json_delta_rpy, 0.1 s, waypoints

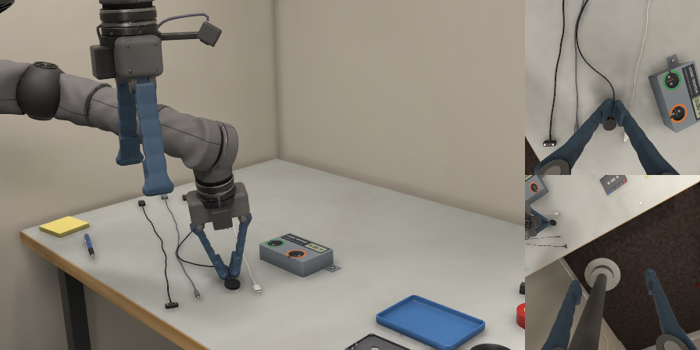R 419 -257 311, 0 0 -100, -7 -100 0, 124. L 641 14 19, 16 17 -97, 95 -31 10, 2. Camera 172 -1068 557, 43 85 -30, 89 -46 -4

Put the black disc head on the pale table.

{"left": {"position": {"x": -0.1, "y": 0.3, "z": -0.3}, "rotation": {"roll": 0.0, "pitch": 0.1, "yaw": 0.0}, "grip": 0.00}}
